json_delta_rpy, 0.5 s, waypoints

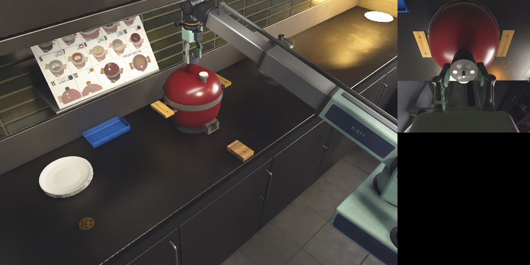R 936 115 332, 0 0 -100, 3 -100 0, 56. Base. Camera -44 955 1028, 56 -50 -65, -67 -75 0

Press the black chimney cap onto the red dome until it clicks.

{"arm": {"position": {"x": 0.3, "y": 1.2, "z": -11.6}, "grip": 0.48}}
